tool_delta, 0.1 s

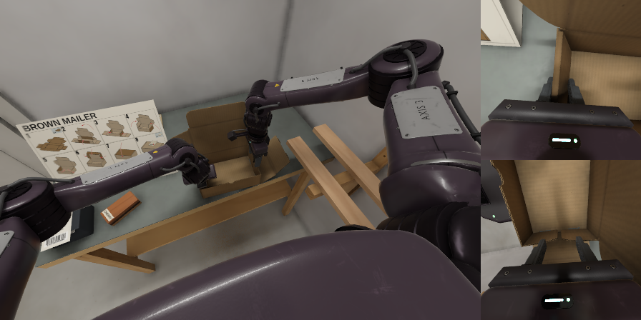R 56 588 435, 0 100 1, -27 -1 96, 59. L -153 636 370, -12 91 41, 96 0 28, 28. Base. Head -20 54. Camera 672, 0 81 58, 100 0 0

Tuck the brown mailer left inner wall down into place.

R498499510502500500501 L496492508499500500490 B500500500
